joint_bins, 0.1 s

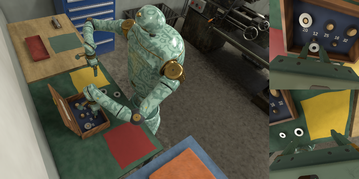R joints 76 57 -74 130 120 -118 110, 366 -228 166, -1 0 -100, 1 -100 0, 110. L joints 63 15 -65 88 102 -127 107, 482 56 87, -1 0 -100, 0 -100 0, 33. Torso joints 334. Base. Camera 672 665 1077, -40 -50 -77, -84 53 10

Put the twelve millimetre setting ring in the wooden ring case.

128 128 128 128 128 128 128 255 123 127 128 124 119 134 121 56 128 128 128 128
